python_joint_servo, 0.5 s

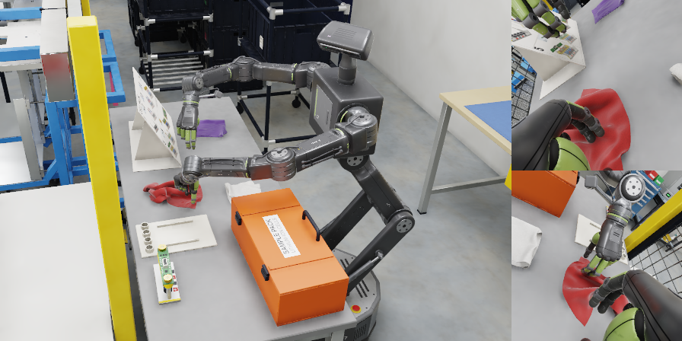R joints 85 36 -79 76 104 -65 -34, 571 -121 143, 0 0 -100, 34 94 0, 39, tips 15 20 124, 24 74 125, 6 74 126, -10 40 66, -21 39 59. L joints 81 17 -93 44 122 -62 -68, 611 70 31, 0 0 -100, -12 99 0, 39, tips 15 -20 124, 24 -74 125, 7 -74 125, -10 -40 66, -22 -39 60. Torso joints 419. Base. Camera 838 1737 1257, -23 -80 -55, -97 25 3
right.servo_j([1.481, 0.634, -1.377, 1.329, 1.811, -1.138, -0.601])
right.gripper.move(0.039)
right.move_thumb(0.015, 0.020, 0.124)
right.move_index(0.024, 0.074, 0.125)
right.move_middle(0.006, 0.074, 0.126)
right.move_ring(-0.010, 0.040, 0.066)
right.move_little(-0.021, 0.039, 0.059)
left.servo_j([1.414, 0.297, -1.618, 0.772, 2.136, -1.076, -1.178])
left.gripper.move(0.039)
left.move_thumb(0.015, -0.020, 0.124)
left.move_index(0.024, -0.074, 0.125)
left.move_middle(0.007, -0.074, 0.125)
left.move_ring(-0.010, -0.040, 0.066)
left.move_little(-0.022, -0.039, 0.060)
torso.move(0.419)
base.move(0.000, 0.000, 0.000)

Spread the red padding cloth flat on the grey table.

right.gripper.move(0.040)
right.move_thumb(0.015, 0.019, 0.124)
right.move_middle(0.006, 0.075, 0.125)
right.move_ring(-0.010, 0.040, 0.065)
right.move_little(-0.020, 0.039, 0.059)
left.servo_j([1.403, 0.292, -1.614, 0.761, 2.132, -1.072, -1.188])
left.gripper.move(0.041)
left.move_thumb(0.015, -0.018, 0.124)
left.move_index(0.024, -0.075, 0.125)
left.move_middle(0.006, -0.075, 0.125)
left.move_little(-0.021, -0.039, 0.060)
